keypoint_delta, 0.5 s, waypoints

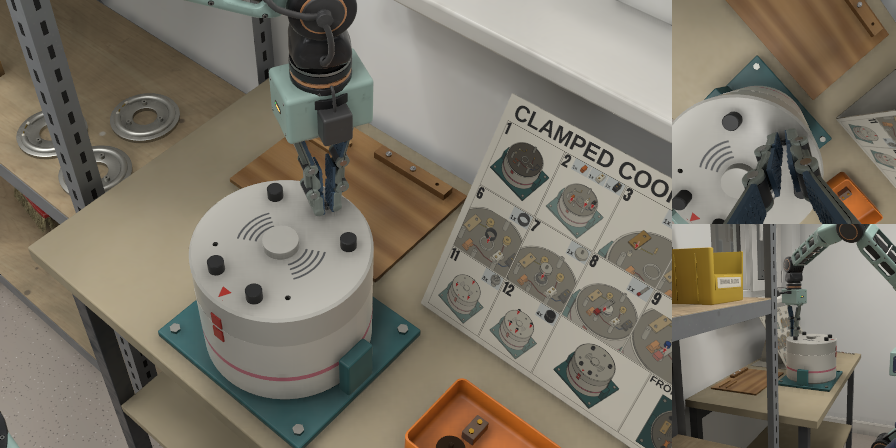R -29 833 771, -1 100 0, 94 1 35, 7. Base. Camera 1754, -1 75 66, 100 2 0

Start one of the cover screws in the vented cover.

R502500500509501520491501478 B500500500
